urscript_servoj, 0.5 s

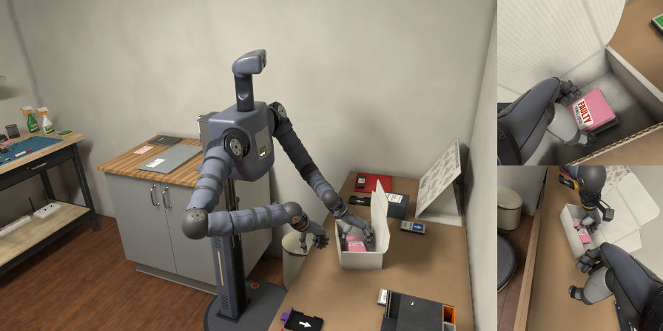R joints 23 70 -44 124 77 -50 -22, 388 -218 955, -1 0 -100, 45 89 -1, 35, tips 15 22 125, 21 72 125, 4 72 126, -12 72 121, -28 75 109. L joints 27 11 -58 93 -6 -84 79, 509 16 842, 4 -10 -99, -94 -33 0, 80, tips 14 1 124, 21 -94 125, 4 -94 126, -13 -94 121, -28 -95 107. Torso joints 798. Base. Camera 730 -1289 1789, -43 81 -41, 89 44 -7
servoj([0.4046, 1.2214, -0.7761, 2.1661, 1.3457, -0.8740, -0.3839]) # right
rq_move(163) # right
set_thumb([0.015, 0.022, 0.125]) # right
set_index([0.021, 0.072, 0.125]) # right
set_middle([0.004, 0.072, 0.126]) # right
set_ring([-0.012, 0.072, 0.121]) # right
set_little([-0.028, 0.075, 0.109]) # right
servoj([0.4686, 0.1989, -1.0189, 1.6212, -0.1105, -1.4635, 1.3836]) # left
rq_move(43) # left
set_thumb([0.014, 0.001, 0.124]) # left
set_index([0.021, -0.094, 0.125]) # left
set_middle([0.004, -0.094, 0.126]) # left
set_ring([-0.013, -0.094, 0.121]) # left
set_little([-0.028, -0.095, 0.107]) # left
set_torso([0.798])
set_base([0.000, 0.000, 0.0000])

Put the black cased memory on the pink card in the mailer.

servoj([0.4064, 1.2209, -0.7756, 2.1698, 1.3426, -0.8765, -0.3788]) # right
set_little([-0.028, 0.074, 0.109]) # right
servoj([0.5065, 0.2950, -0.9198, 1.9246, 0.0159, -1.7405, 1.2665]) # left
rq_move(91) # left
set_thumb([0.015, -0.013, 0.124]) # left
set_index([0.021, -0.085, 0.125]) # left
set_middle([0.004, -0.086, 0.125]) # left
set_ring([-0.013, -0.083, 0.121]) # left
set_little([-0.027, -0.085, 0.109]) # left
set_base([0.000, 0.000, -0.0002])
